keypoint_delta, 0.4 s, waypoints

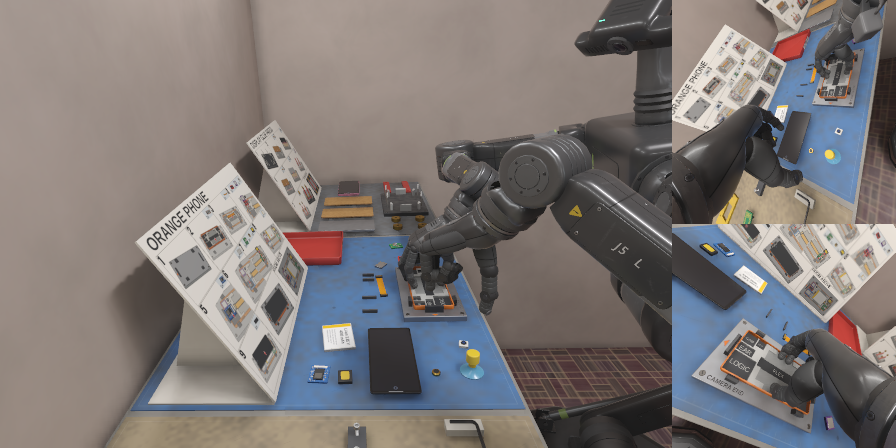R 165 440 774, -1 100 0, -100 -1 4, 39, tips 15 20 124, 23 74 125, 6 74 125, -10 40 66, -21 39 60. L 151 317 519, 0 100 0, 67 0 -74, 49, tips 15 -3 124, 15 -90 125, 6 -44 74, -10 -40 66, -21 -39 60. Base. Camera 470, -2 37 93, 100 5 0

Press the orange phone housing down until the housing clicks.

R501515500507499500498500499t500500501i500500500m500500500r500500500l500500499 L500500500504500496498500503t500500500i500500500m500500500r500500499l500501500 B500499500
